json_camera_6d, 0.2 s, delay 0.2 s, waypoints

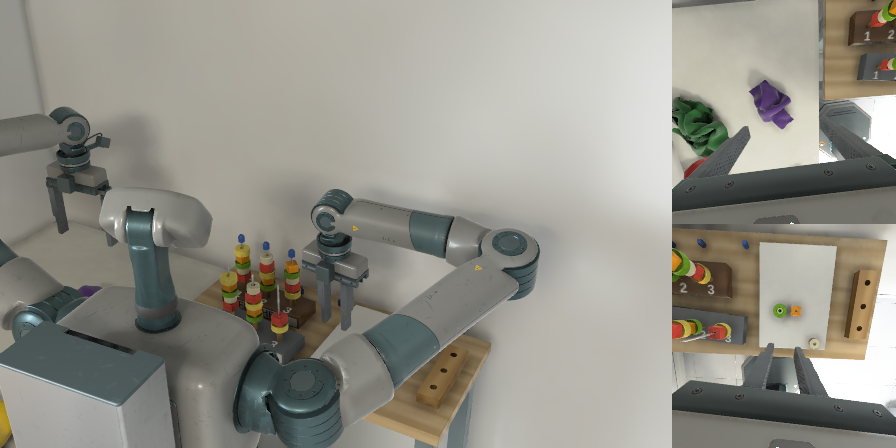R 0 197 1572, 2 85 53, 83 28 -47, 37. L -563 21 1720, 0 87 48, 92 20 -35, 128. Base. Camera 1090, 1 -87 -49
{"right": {"position": [0.000, 0.197, 1.572], "rotation": [0.550, -0.450, 0.703, 0.835, 0.279, -0.475], "gripper": 0.037}, "left": {"position": [-0.563, 0.021, 1.720], "rotation": [0.403, -0.442, 0.801, 0.915, 0.199, -0.350], "gripper": 0.128}, "base": [0.000, 0.000, 0.000]}

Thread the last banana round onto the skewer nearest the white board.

{"right": {"position": [0.070, 0.282, 1.564], "rotation": [0.550, -0.478, 0.685, 0.834, 0.276, -0.477], "gripper": 0.037}, "left": {"position": [-0.563, 0.021, 1.720], "rotation": [0.403, -0.443, 0.801, 0.915, 0.202, -0.349], "gripper": 0.128}, "base": [0.000, 0.000, 0.000]}
